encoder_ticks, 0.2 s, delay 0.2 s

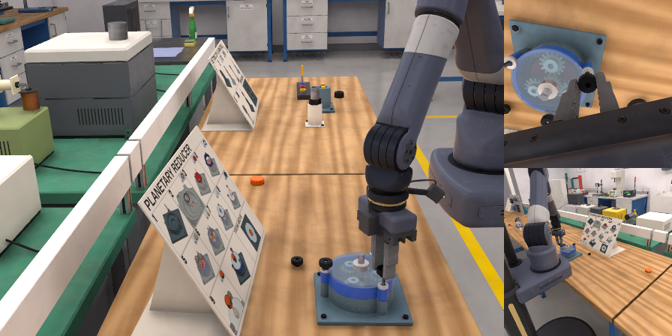R joints -49 48 95 0 37 -155, 339 327 106, 0 0 -100, -41 91 0, 24. Torso joints 595. Base. Camera 526 1256 655, 4 -93 -36, -100 -3 -3
1486,2593,3129,2050,2471,289,24,595,0,0,2048

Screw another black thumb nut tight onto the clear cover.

1487,2598,3129,2050,2465,288,14,595,0,0,2048
